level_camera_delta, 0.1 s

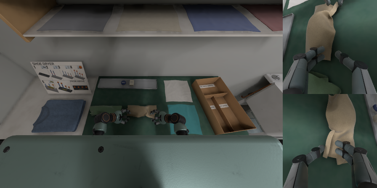R 92 760 222, -57 76 31, 0 -38 93, 26, tips 0 -22 145, 12 21 147, -12 21 147. L -106 745 223, 54 78 31, 1 37 -93, 26, tips 0 22 145, 12 -21 147, -12 -21 146. Base. Head 0 60. Camera 801, 0 87 50, 100 0 0

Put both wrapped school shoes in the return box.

R503495498498500499499t500499500i500500500m500500500 L497495498498500501501t500500500i500500500m500500500 B500500500 E499500
